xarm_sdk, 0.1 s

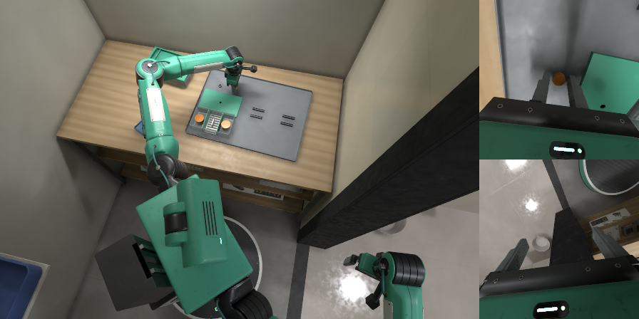R 434 -334 1092, 0 0 -100, -53 85 0, 110. L 545 615 827, 0 0 -100, -73 -68 0, 30. Base. Camera 111 -166 2014, 19 34 -92, 85 -52 -1
right.set_servo_cartesian([433.6, -334.4, 1092.2, 179.9, -0.2, -147.8])
right.set_gripper_position(850)
left.set_servo_cartesian([544.6, 615.1, 826.6, -179.9, -0.2, -46.9])
left.set_gripper_position(232)
base.move(0.0, 0.0, 0.0)

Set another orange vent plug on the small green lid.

right.set_servo_cartesian([433.6, -334.2, 1092.3, 179.9, -0.2, -147.8])
left.set_servo_cartesian([544.0, 615.6, 825.8, -179.5, -0.3, -46.9])
left.set_gripper_position(0)
base.move(-0.1, 0.0, 0.0)
